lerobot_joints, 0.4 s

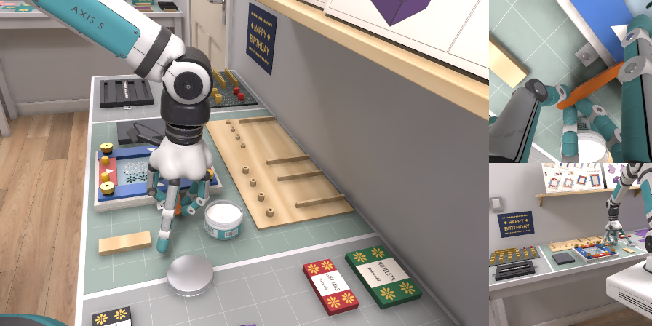R joints 27 21 104 1 60 -5, 504 -216 29, -8 6 -100, 92 -38 -9, 11, tips 0 -14 146, 94 -31 144, 8 11 145, -8 11 145, -99 -32 141. Torso joints 505. Base. Camera 288 -686 462, 51 66 -55, 81 -58 6
{"j1.pos": 26.6, "j2.pos": 21.1, "j3.pos": 104.1, "j4.pos": 1.4, "j5.pos": 60.2, "j6.pos": -4.6, "grip.pos": 7, "thumb_x.pos": 0.0, "thumb_y.pos": -13.5, "thumb_z.pos": 145.7, "index_x.pos": 94.2, "index_y.pos": -30.7, "index_z.pos": 143.6, "middle_x.pos": 8.1, "middle_y.pos": 10.6, "middle_z.pos": 145.4, "ring_x.pos": -8.2, "ring_y.pos": 10.6, "ring_z.pos": 145.1, "little_x.pos": -99.1, "little_y.pos": -32.4, "little_z.pos": 140.6, "t1.pos": 504.9, "forward.pos": 0.0, "left.pos": 0.0, "turn_left.pos": 0.0}

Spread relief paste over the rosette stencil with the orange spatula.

{"j1.pos": 26.5, "j2.pos": 18.8, "j3.pos": 107.4, "j4.pos": 0.6, "j5.pos": 59.3, "j6.pos": -12.9, "grip.pos": 13, "thumb_x.pos": 0.0, "thumb_y.pos": 20.4, "thumb_z.pos": 116.8, "index_x.pos": 98.9, "index_y.pos": -32.3, "index_z.pos": 140.1, "middle_x.pos": 3.1, "middle_y.pos": -19.4, "middle_z.pos": 125.3, "ring_x.pos": -5.0, "ring_y.pos": -13.5, "ring_z.pos": 130.0, "little_x.pos": -100.7, "little_y.pos": -32.9, "little_z.pos": 139.5, "t1.pos": 504.9, "forward.pos": 0.1, "left.pos": 0.0, "turn_left.pos": 0.0}
